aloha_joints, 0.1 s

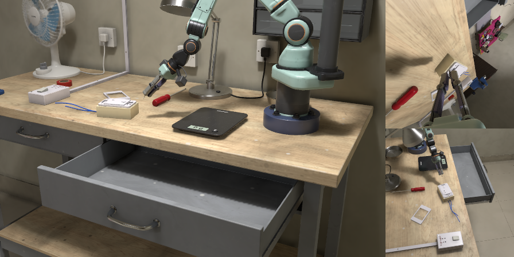R joints 36 41 14 125 7 -29 37, 403 -189 246, 62 -29 -73, 75 50 44, 6. Camera 658 1141 617, -27 -90 -35, -96 29 0
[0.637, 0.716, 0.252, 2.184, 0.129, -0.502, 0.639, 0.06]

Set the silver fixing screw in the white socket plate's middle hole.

[0.528, 0.734, 0.217, 1.974, 0.271, -0.214, 0.469, 0.00]
